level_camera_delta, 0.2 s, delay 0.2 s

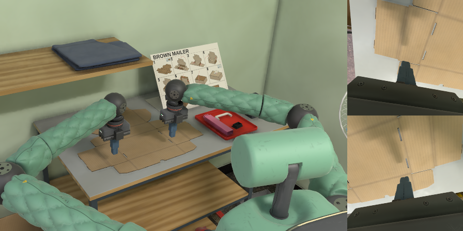R 40 910 1495, -2 100 3, 84 0 54, 0. L -186 910 1350, -2 100 3, 83 0 56, 0. Base. Camera 972, 2 48 88, 100 -5 0

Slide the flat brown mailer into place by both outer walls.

R522549544501497500500 L520548532501500500500 B500500500
